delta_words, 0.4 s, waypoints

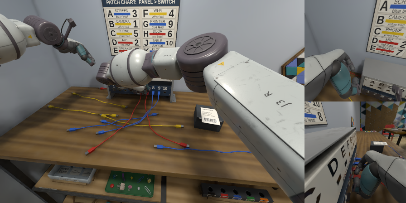R -63 385 673, 17 82 54, 97 -5 -24, 1, tips 21 42 133, 27 70 137, 9 56 78. L -324 207 691, 51 83 24, 42 1 -91, 14, tips 24 -34 133, 26 -82 135, 9 -54 93. Base. Head -5 34. Camera 460, 0 56 83, 100 0 0

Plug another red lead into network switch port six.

R right 1 down 5 away 12 tipaway 0 close 1t506522488i504479486m500500500 L down 2 away 1 tipaway 0 close 1t500500500i499500499m500500499 B500500500 E500500
